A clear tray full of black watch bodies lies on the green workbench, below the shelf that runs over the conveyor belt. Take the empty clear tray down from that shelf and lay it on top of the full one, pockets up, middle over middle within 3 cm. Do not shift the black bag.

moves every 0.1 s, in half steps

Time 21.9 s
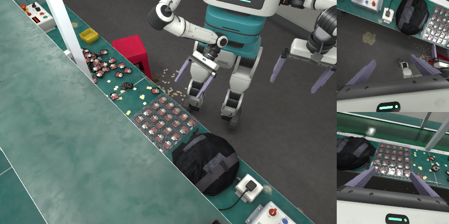C557 R524740438448567447429500570128e495658464 L611675392500600500406500535128e673629428

R503496503e508492497
hold
hold
hold
hold
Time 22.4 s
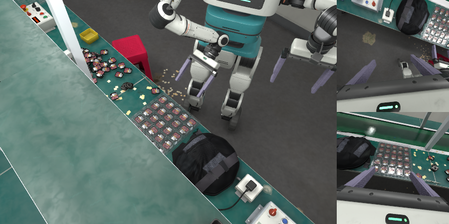C557 R525740438448567447429500570128e496657464 L611675392500600500406500535128e673629428

hold
hold
hold
hold
hold
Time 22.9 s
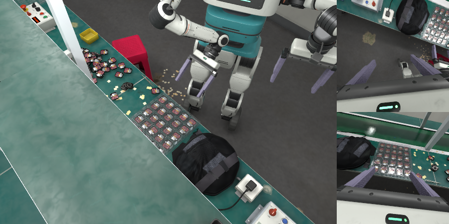C557 R525740438448567447429500570128e496657464 L611675392500600500406500535128e673629428

done
